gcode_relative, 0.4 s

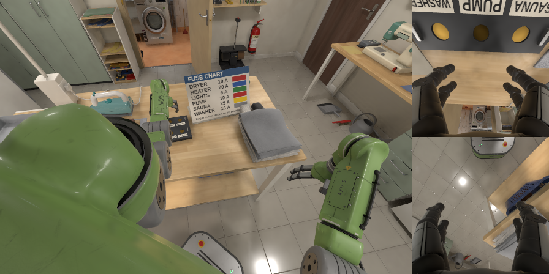R 512 -137 158, 0 0 -100, 0 100 0, 126, tips 18 -74 147, 18 74 147, -18 74 147, -18 -74 147. L 544 693 55, 25 29 -92, -77 63 0, 94, tips 19 55 146, 18 -55 147, -18 -55 147, -18 55 147. Base. Head 37 53. Camera 94 48 761, 48 36 -80, 60 -80 0

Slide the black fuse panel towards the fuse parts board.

T1 G91 G1 X-0.2 Y-0.4 Z0.1
T2 G91 G1 X-0.7 Y-1.5 Z-7.9 A0.0 B0.0 C0.0 S94.2
